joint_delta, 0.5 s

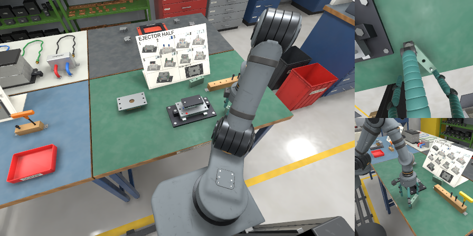R joints 35 7 29 130 -6 24 -78, 407 -282 38, 1 -1 -100, 50 -86 1, 112. Torso joints 775. Base. Camera 8 146 748, 54 -18 -82, -31 -95 0

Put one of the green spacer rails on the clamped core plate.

R466509394488465636521491 B500500500
